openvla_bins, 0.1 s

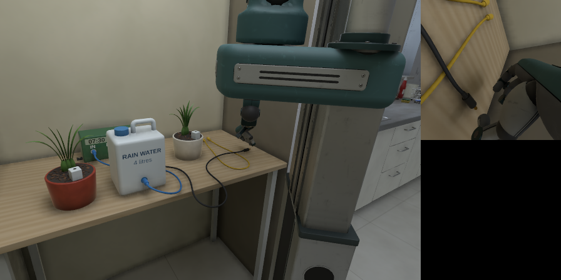R 179 16 1180, 41 75 53, -46 -33 83, 29, tips 16 16 107, 16 77 108, 7 44 74. Base. Camera 466, 4 -93 -35

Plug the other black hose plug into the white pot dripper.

128 132 129 126 131 135 58 128 128 128 128 128 128 128 128 128 128 128 128
